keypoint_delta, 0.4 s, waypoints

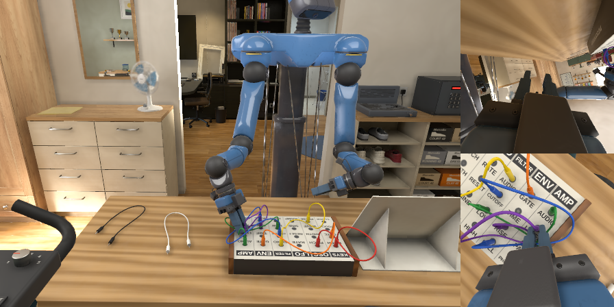R 42 585 852, 39 85 -36, -65 -2 -76, 10. L 355 571 1091, -81 50 31, -54 -42 -73, 28. Base. Camera 1469, 0 35 94, 100 -1 0

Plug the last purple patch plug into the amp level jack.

R503519499491504501505505516 L499501497500500500500500500 B500500500
